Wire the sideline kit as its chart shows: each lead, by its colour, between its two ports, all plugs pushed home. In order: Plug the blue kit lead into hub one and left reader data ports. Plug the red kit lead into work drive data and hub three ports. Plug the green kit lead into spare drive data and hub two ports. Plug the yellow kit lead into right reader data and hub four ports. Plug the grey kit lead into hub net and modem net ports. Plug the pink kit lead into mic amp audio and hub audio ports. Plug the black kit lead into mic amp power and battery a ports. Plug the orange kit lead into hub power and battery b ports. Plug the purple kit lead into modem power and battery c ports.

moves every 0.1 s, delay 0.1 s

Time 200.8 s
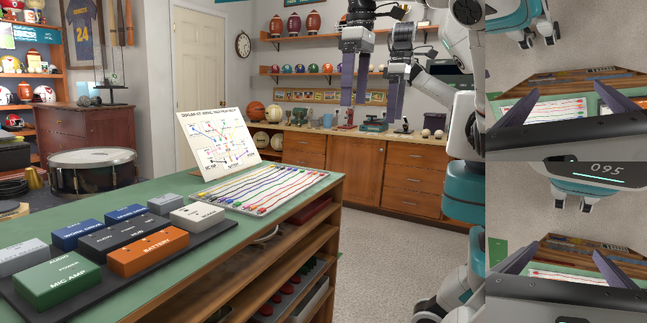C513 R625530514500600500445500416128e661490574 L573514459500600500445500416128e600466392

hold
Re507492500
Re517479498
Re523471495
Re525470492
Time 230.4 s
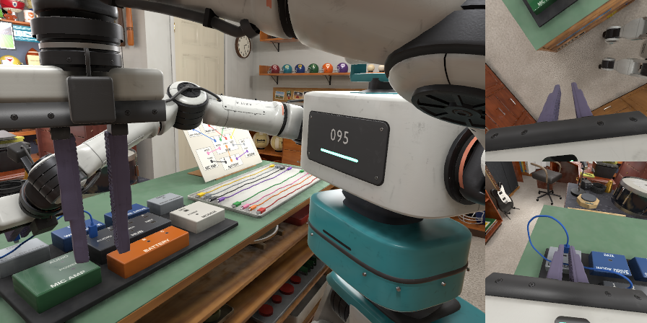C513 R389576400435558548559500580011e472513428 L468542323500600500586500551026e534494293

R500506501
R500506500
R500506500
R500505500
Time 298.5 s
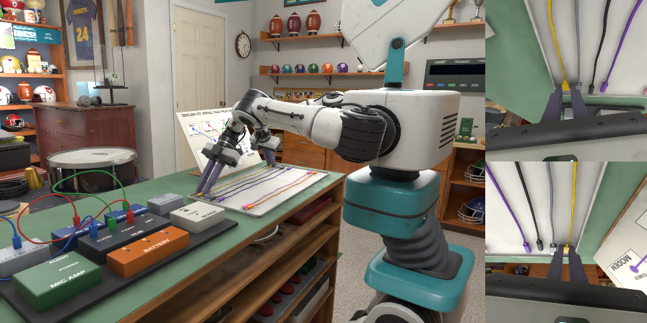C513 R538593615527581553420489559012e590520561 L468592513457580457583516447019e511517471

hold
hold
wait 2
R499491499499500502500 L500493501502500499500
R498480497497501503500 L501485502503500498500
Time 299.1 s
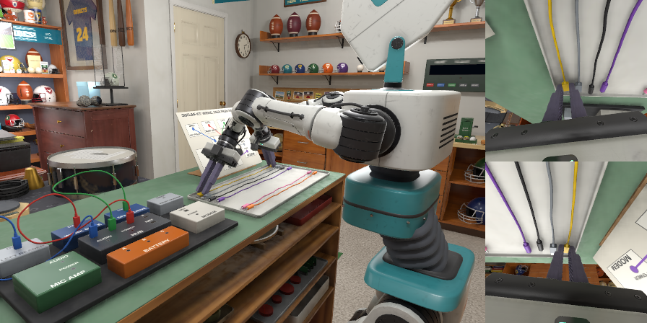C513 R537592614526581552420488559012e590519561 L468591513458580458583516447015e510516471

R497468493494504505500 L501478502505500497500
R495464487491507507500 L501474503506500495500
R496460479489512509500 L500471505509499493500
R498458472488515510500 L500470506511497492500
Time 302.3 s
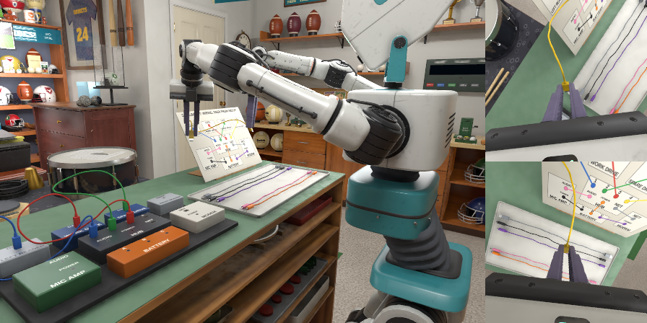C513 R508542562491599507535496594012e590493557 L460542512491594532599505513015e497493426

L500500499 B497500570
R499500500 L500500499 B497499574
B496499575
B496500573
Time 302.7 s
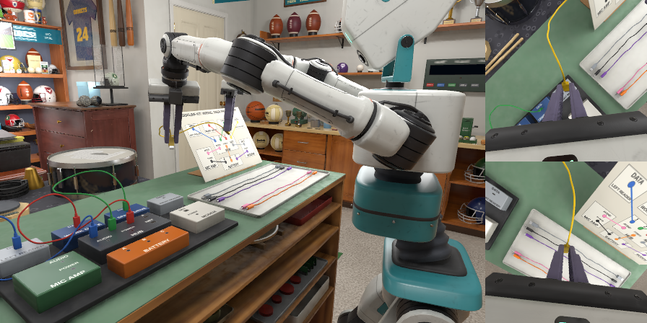C513 R487542536489599506514496599012e569492549 L451542477484594530594505534015e506494402

L501500500499499500500 B497500568
L500500500 B497500561
B498500552
R501500501 B498500540
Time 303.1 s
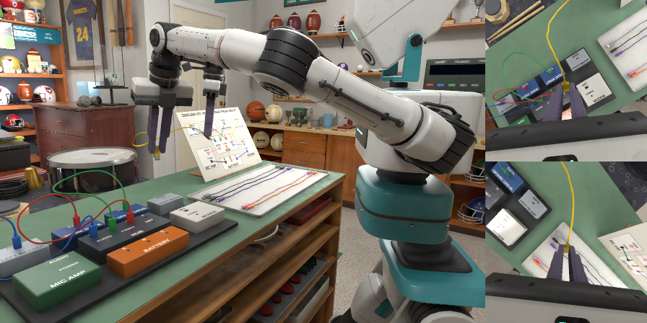C513 R474542509488599504494496600012e550492537 L450542444478594525585505553015e519493380

L500500501 B499500527
R500500502 L500500502 B499500514
R500500502 L500500503500501500500
hold
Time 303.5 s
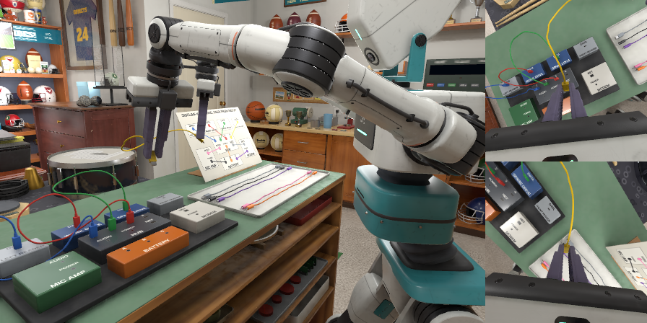C513 R470542499488599503487496599012e543492531 L451542433477594524581505558015e526493372

hold
hold
hold
hold
R500500499500501501500 L500501501501499501500
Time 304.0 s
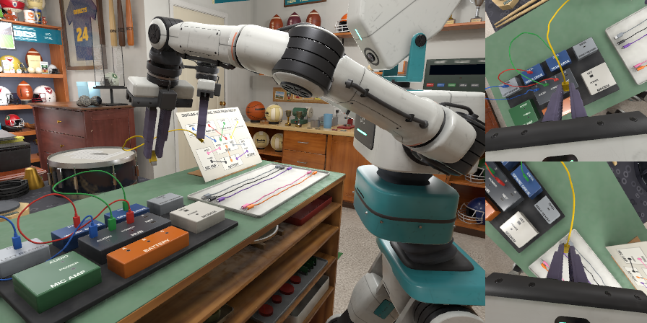C513 R470542499488599503487496599012e543492532 L451542433477594524581505558015e526493373

R499503493499507503500 L497508503506496503500
R499505486499513506500 L494516505511492507500
R498507479499518509500 L492523507515489510500
R498508476500521511500 L492526509518487513500
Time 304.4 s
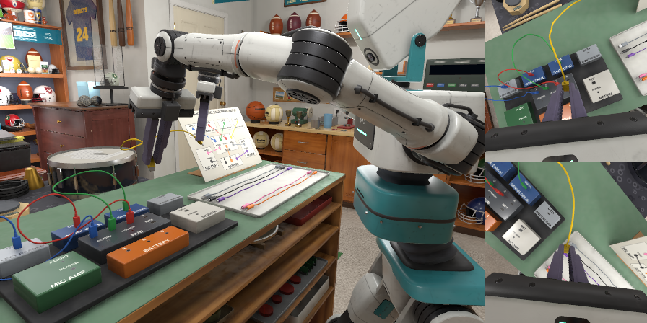C513 R470544494480598504505497600012e544491533 L449548435465587533574504567015e528497362

R498509476501522511500 L491528510518486514500
R498509475501522511500 L492530510517488514500
R498509475502523510500 L493534509514492513500
R498509476503522510500 L494539508511496511500
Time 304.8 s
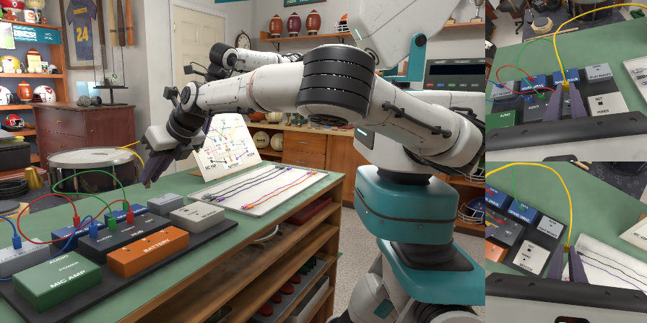C513 R469548483467593515539498592011e544489526 L445562439441568544561501579015e531504351

R498508478503520509500 L494538506508498508500
R498506482503516508500 L495532504505499506500
R499503491502509504500 L498518502
R500501497
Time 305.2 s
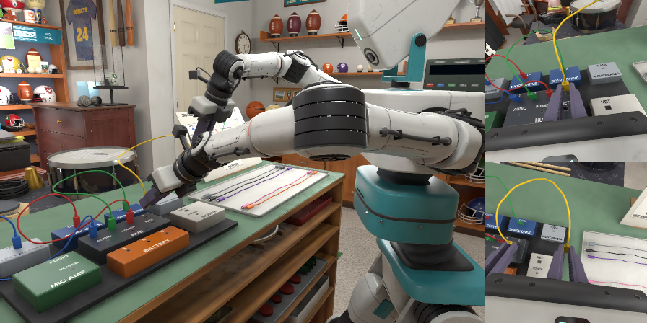C513 R469551475462589527558500581011e542488516 L444575441435559548559500580015e529513350

R501500500500501500500 L500500500500500500500
R500500500
hold
hold
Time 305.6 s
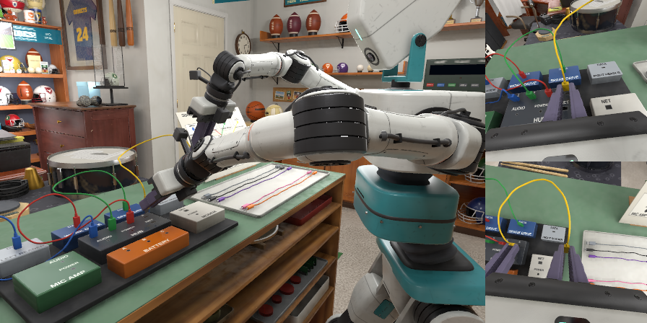C513 R469551475462588528559500580011e542488514 L444575441435559548559500580015e529514350

hold
R500501501 L499500501
hold
R500500501
hold
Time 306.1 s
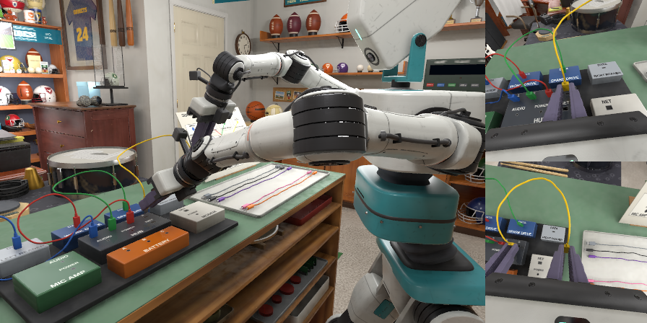C513 R469551476463588528559500580011e542488515 L443575441435559548559500580015e529514350

hold
hold
L500501500
L501503500
L501505500e500500500
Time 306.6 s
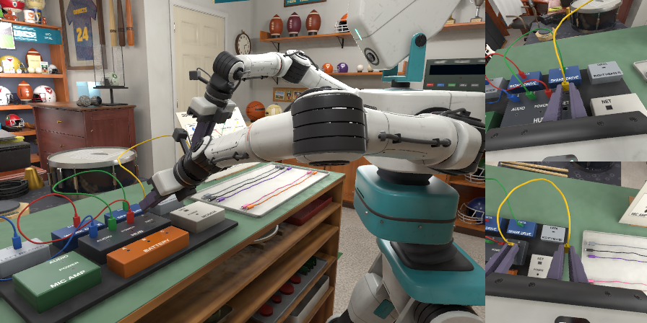C513 R469551476463589528559500580011e542488515 L443575441435559548559500580015e529514350

L500505500
L500505501
L500506500
L500506500
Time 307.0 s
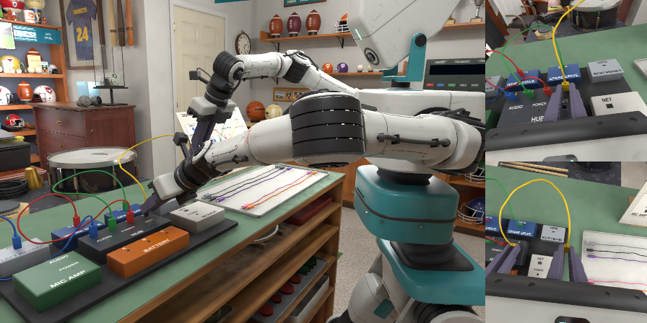C513 R469551476463588528559500580011e542488515 L444578441435559548559500580015e529515350

L500506499
L500507499500500500500
L500509500
L500510500
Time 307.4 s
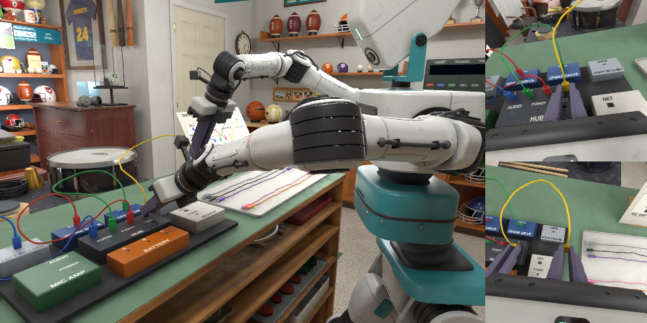C513 R469551476462588528559500580011e542488515 L444579441434557549559500580015e529518350

L500512500
L500513500
hold
hold
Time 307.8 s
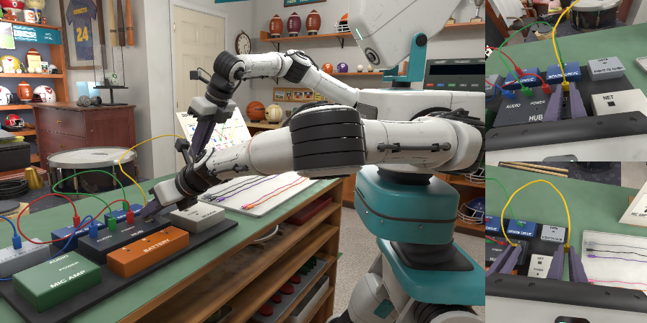C513 R469551476462588528559500580011e542488515 L444580441434557549560500580015e529519350

L500504500
L500501500499500498514
L500500500499500499511
hold
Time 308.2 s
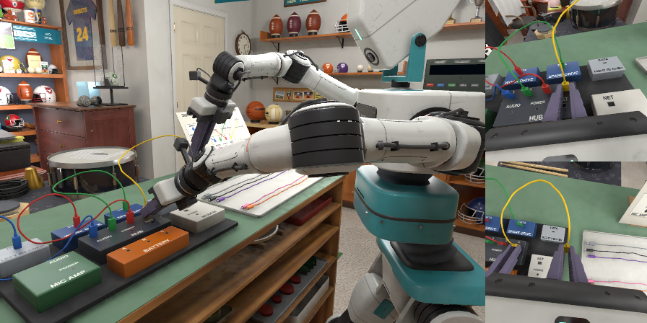C513 R469551476463589528559500580011e542488515 L444580441435558548560500580015e528518350

hold
hold
hold
L501498499
L506492496
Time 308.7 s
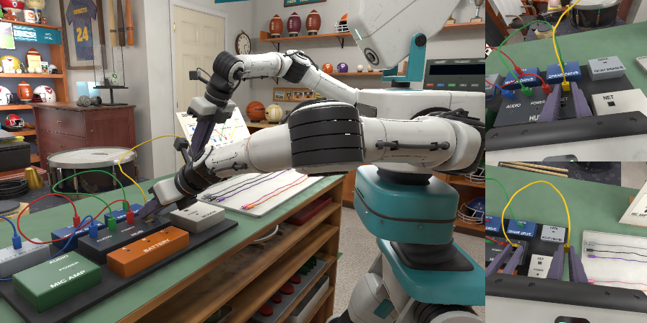C513 R469551476463588528559500580011e542488515 L444580441435558548559500580026e528518350

L511485491e509488488
L514474488e513481485
L516467487500501499500
L518464485498503497500
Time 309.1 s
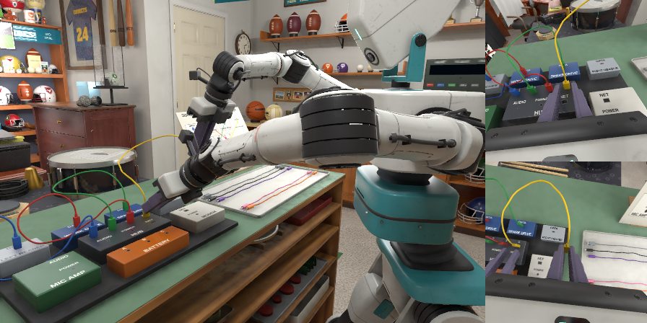C513 R469551476463589528559500580011e542488515 L448574438434558548559500580026e532513346

R498501500501500501500 L519465482495506495500
R486506500504500506500 L521473479492510492500e518484485
R471512499509500512500 L524482476490513489500e514497485
R461519499512500516500 L527487474488516488500
